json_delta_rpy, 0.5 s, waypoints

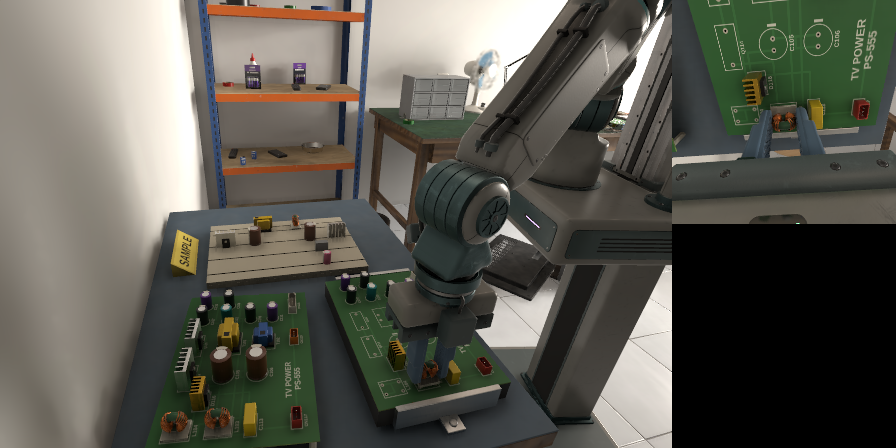R 447 435 53, 0 0 -100, -98 -22 0, 24. Camera 592 774 423, -6 -89 -45, -100 5 4

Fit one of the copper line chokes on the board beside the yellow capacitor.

{"arm": {"position": {"x": 0.4, "y": 0.1, "z": -12.4}, "grip": 0.00}}
